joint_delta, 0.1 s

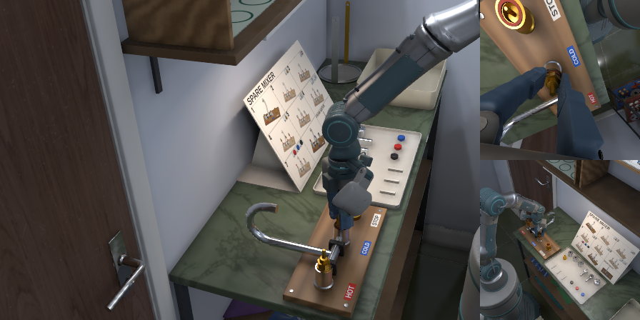R joints -42 18 121 5 45 -38, 339 297 90, -8 1 -100, -97 24 8, 24. Torso joints 142. Base. Camera -363 1015 924, 70 -45 -55, -58 -81 -8

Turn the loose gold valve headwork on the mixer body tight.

R499496506506472795476 B500500500
